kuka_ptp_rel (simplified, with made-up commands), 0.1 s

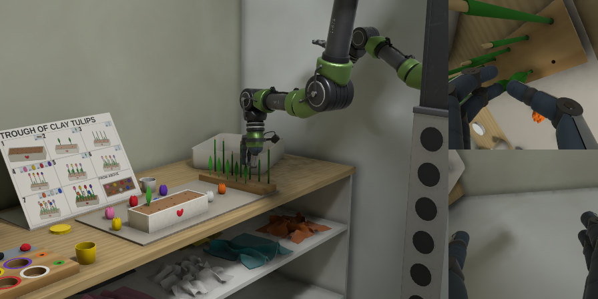R joints 4 -12 130 0 -75 0, 572 -254 412, 99 -7 -12, 12 0 99, 126, tips 0 -75 146, 12 74 147, -12 74 147. L joints -7 3 82 -6 -98 -21, 512 157 92, 41 -19 -89, -78 44 -45, 8, tips 0 -9 135, 12 -37 146, -12 -31 147. Torso joints 816. Base. Camera -872 1472 611, 73 -64 -23, -66 -75 0

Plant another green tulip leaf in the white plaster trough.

L: PTP_REL {A1 -0.02, A2 0.21, A3 -1.25, A4 0.01, A5 1.03, A6 0.13}
L: GRIP(8.2)
